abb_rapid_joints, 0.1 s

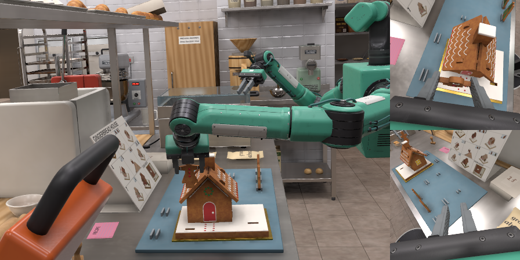R joints 32 63 3 116 -77 81 -19, 530 -350 328, 46 67 -58, 82 -57 1, 22. L joints 92 61 -87 63 -53 89 -81, 668 469 219, 6 -62 -78, -99 -10 0, 57. Torso joints 683. Base. Camera 493 1798 582, 11 -98 -19, -99 -11 -5
T_ROB_R: MoveAbsJ [31.7,63.3,3.3,115.6,-76.9,81.4,-19.2], vmax, fine, tool0;
T_ROB_R: g_MoveTo 21.6;
T_ROB_L: MoveAbsJ [92.0,61.0,-86.6,63.0,-53.4,88.9,-80.8], vmax, fine, tool0;
T_ROB_L: g_MoveTo 56.6;
Set_torso [683.4];
Set_base [0.0,0.0,0.0];

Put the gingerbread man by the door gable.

T_ROB_R: MoveAbsJ [31.7,63.3,3.3,115.6,-76.9,81.4,-19.3], vmax, fine, tool0;
T_ROB_R: g_MoveTo 22.2;
T_ROB_L: MoveAbsJ [87.4,59.3,-86.6,58.7,-53.8,88.2,-87.5], vmax, fine, tool0;
T_ROB_L: g_MoveTo 46.8;
